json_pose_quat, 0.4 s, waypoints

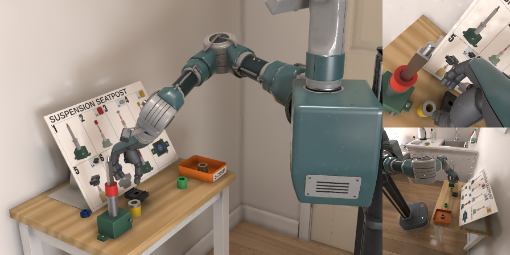R 533 -140 882, 0 -1 -100, 91 -41 0, 45, tips 15 17 124, 24 77 126, 6 77 125, -10 40 66, -22 39 59. Base. Camera 136 979 1469, 18 -92 -36, -98 -18 -3
{"arm": {"position": [0.533, -0.140, 0.882], "rotation": [0.003, 0.839, 0.544, -0.002], "gripper": 0.045, "thumb": [0.015, 0.017, 0.124], "index": [0.024, 0.077, 0.126], "middle": [0.006, 0.077, 0.125], "ring": [-0.010, 0.040, 0.066], "little": [-0.022, 0.039, 0.059]}, "base": [0.000, 0.000, 0.000]}

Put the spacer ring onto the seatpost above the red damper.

{"arm": {"position": [0.528, -0.153, 0.817], "rotation": [0.003, 0.840, 0.543, -0.002]}}
